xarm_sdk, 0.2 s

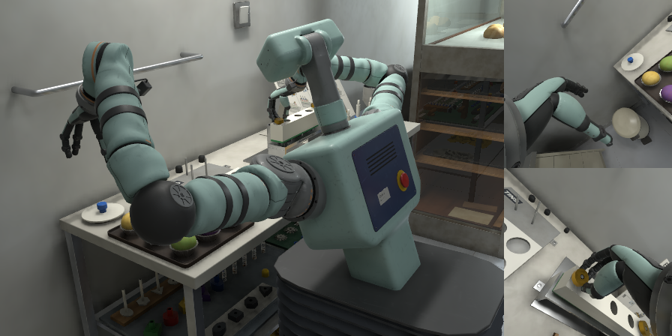R 471 -292 160, 1 0 -100, 100 -9 1, 11, tips 2 27 102, 22 53 105, 4 48 104. L 419 419 274, 0 1 -100, -100 -9 0, 81, tips 13 10 103, 18 -89 104, 3 -90 105. Base. Camera -380 952 592, 57 -74 -37, -80 -60 -4
right.set_servo_cartesian([471.0, -292.1, 160.2, 179.2, 0.1, 84.7])
right.set_gripper_position(119)
right.move_thumb(2.2, 26.5, 102.0)
right.move_index(21.8, 53.1, 104.9)
right.move_middle(3.8, 47.7, 103.7)
left.set_servo_cartesian([419.0, 418.6, 273.6, 179.8, 0.4, -85.0])
left.set_gripper_position(850)
left.move_thumb(12.7, 10.3, 103.3)
left.move_index(17.8, -89.0, 104.3)
left.move_middle(3.4, -89.5, 105.2)
base.move(0.0, 0.0, 0.0)

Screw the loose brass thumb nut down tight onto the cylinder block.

right.set_servo_cartesian([469.0, -287.5, 160.3, 179.8, -0.1, 85.2])
right.set_gripper_position(142)
right.move_thumb(3.7, 24.6, 101.9)
right.move_index(22.7, 54.8, 105.0)
right.move_middle(3.8, 48.9, 103.8)
left.set_servo_cartesian([419.2, 420.0, 272.8, 179.8, 0.3, -85.0])
base.move(0.0, -0.1, 0.0)
